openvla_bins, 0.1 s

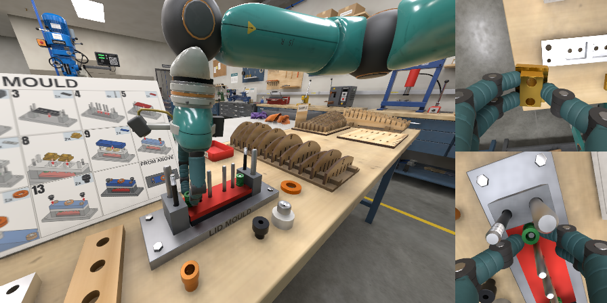R -61 70 269, -9 92 37, -35 -38 86, 22, tips 0 -15 145, 12 15 148, -12 32 147. L -413 54 -1, 0 94 35, 90 -15 40, 16, tips 0 17 145, 12 -17 146, -12 -17 146. Base. Head -35 20. Camera 1079, 0 -94 -35

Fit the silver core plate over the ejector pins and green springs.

128 115 123 128 128 128 67 128 123 128 128 134 128 128 132 128 112 132 119 128 128 128 3 128 128 128 128 128 128 128 128 128 128 128 128 128 128
